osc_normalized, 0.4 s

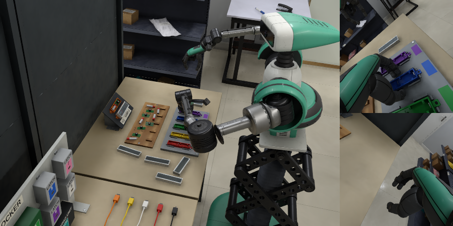R 460 -409 956, 0 0 -100, 100 0 0, 40, tips 15 20 125, 24 75 126, 7 75 125, -10 41 66, -21 39 60. L 407 -62 867, 0 -2 -100, -4 100 -2, 37, tips 15 -19 124, 23 -71 125, 7 -71 125, -10 -40 66, -21 -39 59. Base. Camera 194 1429 1946, 16 -80 -57, -97 -24 6

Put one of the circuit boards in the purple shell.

[0.000, 0.000, 0.000, 0.000, 0.000, 0.000, 0.17, 0.000, 0.000, 0.000, 0.000, 0.000, 0.000, 0.000, 0.000, 0.000, 0.000, 0.000, 0.000, 0.000, 0.000, 0.000, 0.000, -0.001, 0.117, 0.000, 0.000, 0.000, 0.28, -0.001, -0.022, 0.000, 0.000, 0.000, 0.000, 0.000, 0.000, 0.000, 0.000, 0.000, 0.000, 0.000, 0.000, 0.000, 0.000, 0.000, 0.000]
